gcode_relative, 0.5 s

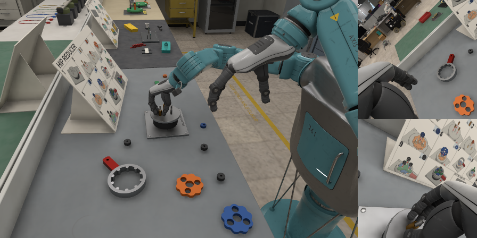R 660 -234 917, 0 1 -100, 75 -66 0, 14, tips 15 32 124, 24 61 126, 6 62 126. L 534 93 1150, 0 0 -100, -100 0 0, 96, tips 15 12 123, 21 -106 124, 4 -106 125. Base. Camera 750 490 1409, -18 -79 -58, -98 19 3

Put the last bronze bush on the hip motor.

T1 G91 G1 X-14.3 Y-26.4 Z50.6 A-0.3 B0.2 C4.6 S25.7
T1 M100 (thumb) -0.1 -5.5 0.0
T1 M100 (index) 0.0 5.9 0.0
T1 M100 (middle) 0.0 5.9 0.0
